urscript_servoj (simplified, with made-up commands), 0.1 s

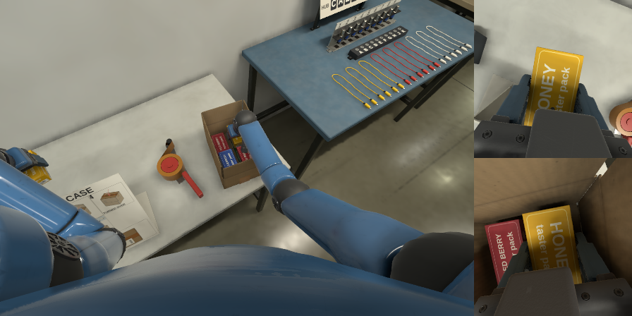R joints -21 29 57 0 -62 1, 655 2 850, 38 14 -91, 35 -94 0, 62. L joints 56 16 122 6 -111 -11, 367 598 1088, 34 32 -89, 66 -75 -1, 62. Torso joints 746. Base. Head 0 61. Camera 96 1 1653, 48 0 -88, 0 -100 0
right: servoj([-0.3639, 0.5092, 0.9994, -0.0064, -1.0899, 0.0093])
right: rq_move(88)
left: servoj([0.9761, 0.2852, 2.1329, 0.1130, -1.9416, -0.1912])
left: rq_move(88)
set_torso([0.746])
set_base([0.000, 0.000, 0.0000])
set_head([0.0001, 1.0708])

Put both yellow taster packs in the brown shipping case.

right: servoj([-0.3632, 0.5117, 0.9768, -0.0063, -1.0695, 0.0087])
right: rq_move(47)
left: servoj([0.8593, 0.2202, 2.2207, 0.0812, -1.9358, -0.1253])
left: rq_move(131)
set_base([0.000, 0.000, 0.0002])
set_head([0.0025, 1.0702])
